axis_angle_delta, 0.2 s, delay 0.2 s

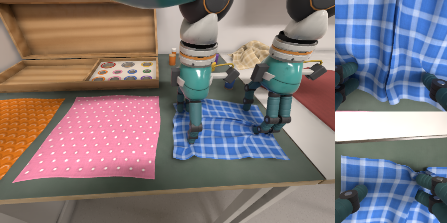R 436 -230 18, 0 -1 -100, -100 0 0, 60, tips 0 -39 146, 12 39 147, -12 38 147. L 429 -65 17, 0 0 -100, -100 -1 0, 82, tips 0 49 146, 12 -51 147, -12 -50 147. Base. Head -3 42. Camera 191 -4 264, 74 -4 -67, -5 -100 0

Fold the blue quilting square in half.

right position: 0.0 0.0 -0.1; rotation: 0.03 -1.00 0.01 0.3; gripper: 6.0; thumb: 0.0 0.0 0.0; index: 0.0 -0.2 0.0; middle: 0.0 0.1 0.0
left position: -0.3 0.1 -0.2; rotation: 1.00 -0.04 0.04 0.3; gripper: 8.2; thumb: 0.0 0.2 0.0; index: 0.0 0.1 0.1; middle: 0.0 0.1 0.0
